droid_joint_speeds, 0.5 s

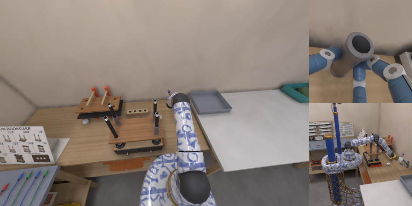R joints 5 70 0 75 32 -29 70, 805 -136 859, 81 -33 -48, -38 -92 0, 16, tips 0 -37 146, 5 2 147, -6 1 147. Torso joints 582. Base. Head -6 46. Camera 21 143 1608, 69 -7 -72, -10 -100 0

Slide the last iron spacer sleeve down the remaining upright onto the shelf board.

[-0.14, -0.65, -0.01, 0.62, 0.14, 0.01, -0.10, 0.84, 0.000, 0.000, 0.000, 0.000, 0.000, 0.000, 0.000, 0.000, 0.000, 0.000, 0.000, 0.000, 0.000, 0.00, 0.00]
